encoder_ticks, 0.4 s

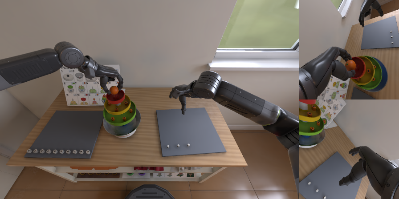R joints 62 45 -63 115 50 -76 43, 475 -139 1011, 0 0 -100, 94 34 0, 96, tips 15 -11 123, 23 105 124, 6 105 126, -10 40 66, -21 39 60. L joints 99 52 -97 100 98 -53 -3, 500 168 1084, -1 0 -100, -64 77 0, 35, tips 16 -22 124, 24 -72 125, 6 -73 125, -10 -41 57, -22 -41 52. Torso joints 367. Base. Head 0 46. Camera 74 0 1460, 69 0 -72, 0 -100 0
2751,2563,1336,3355,2612,1181,2539,96,15,-11,123,23,105,124,6,105,126,-10,40,66,-21,39,60,3178,2637,948,3185,3161,1447,2009,35,16,-22,124,24,-72,125,6,-73,125,-10,-41,57,-22,-41,52,367,0,0,2048,2047,2571

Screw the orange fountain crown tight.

2751,2563,1336,3355,2612,1181,2539,96,15,-11,123,23,105,124,6,105,126,-10,40,65,-21,39,60,3110,2533,1030,2938,3454,1205,1346,20,16,-34,121,23,-66,124,6,-67,123,-11,-42,57,-21,-41,51,367,0,0,2048,2047,2571
